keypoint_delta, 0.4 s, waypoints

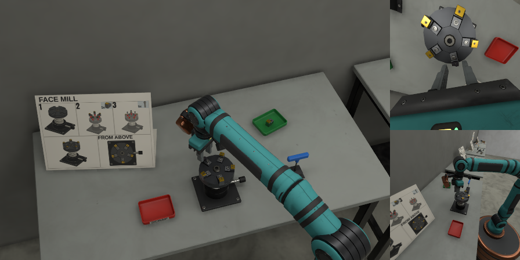R 12 1309 941, 0 100 0, -63 0 -77, 34. Camera 2374, -1 78 62, 100 2 0

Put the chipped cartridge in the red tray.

R501529499499499501500499500
